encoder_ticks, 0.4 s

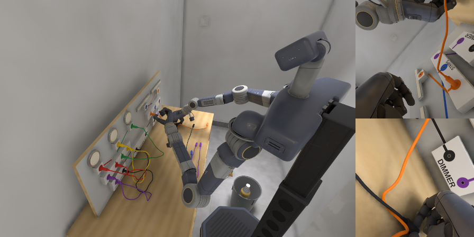R joints 2 71 -103 27 104 -28 -41, 702 -26 -1, 21 -15 -97, 58 82 0, 0, tips 18 35 105, 19 57 107, 7 43 71, -10 40 63, -21 39 57. L joints 61 33 -81 91 38 4 -101, 645 184 231, 95 26 19, -27 96 0, 11, tips 18 -28 107, 18 -66 108, 6 -43 74, -10 -40 66, -21 -39 60. Torso joints 638. Base. Camera -124 721 878, 59 -54 -59, -66 -75 2
2070,2851,880,2356,3229,1729,1578,0,18,35,105,19,57,107,7,43,71,-10,40,63,-21,39,57,2739,2425,1123,3079,2476,2089,896,11,18,-28,107,18,-66,108,6,-43,74,-10,-40,66,-21,-39,60,638,0,0,2048

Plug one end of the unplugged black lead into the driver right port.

2145,2926,871,2514,3193,1676,1629,0,18,38,104,19,53,105,6,44,66,-10,40,60,-21,39,53,2746,2439,1067,3092,2472,2110,914,12,18,-28,106,18,-66,108,6,-44,74,-10,-40,65,-21,-39,60,638,0,0,2048
